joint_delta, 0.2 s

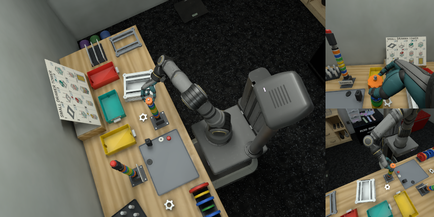R joints 29 21 -51 107 71 86 -64, 326 -274 1067, 28 65 -70, 92 -40 0, 22, tips 13 15 104, 13 61 105, 6 37 55. Torso joints 556. Base. Camera 290 330 2268, -1 -40 -92, -91 38 -16

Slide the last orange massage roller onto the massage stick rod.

R506514506507510496482485t500506499i501494499m500500500 B500500500
